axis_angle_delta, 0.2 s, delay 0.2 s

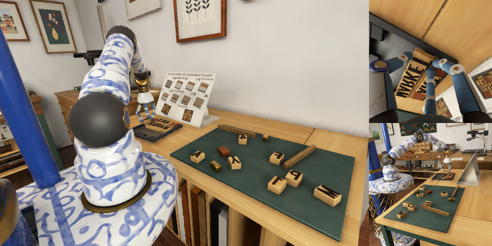R 438 475 53, 3 2 -100, 99 14 4, 35, tips 0 -50 146, 12 7 148, -11 7 148. Base. Camera -40 -371 372, 62 70 -36, 73 -68 -7

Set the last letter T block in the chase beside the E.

position: -0.1 -0.2 -0.6; rotation: 0.06 -1.00 0.05 3.6; gripper: 2.1; thumb: 0.0 0.5 -0.1; index: -0.1 -0.4 -0.1; middle: 0.1 -0.4 -0.1
base: 0.0 0.0 0.0
